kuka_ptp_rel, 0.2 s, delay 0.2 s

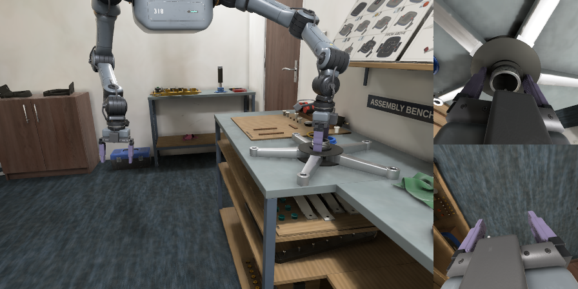R joints -42 12 -4 111 2 -68 21, 172 -295 -11, 4 -11 -99, -21 -97 10, 94. L joints 52 47 -79 64 -62 -15 141, 486 406 54, 0 0 -100, 64 -76 0, 82. Torso joints 542. Base. Camera 1268 -228 363, -91 29 -30, 31 95 -3

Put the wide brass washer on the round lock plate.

R: PTP_REL {A1 0.03, A2 0.02, A3 -0.09, A4 -0.02, A5 0.06, A6 0.00, A7 0.01}
L: PTP_REL {A1 0.62, A2 1.18, A3 0.67, A4 2.15, A5 -1.56, A6 -0.41, A7 1.05}
L: GRIP(89.4)
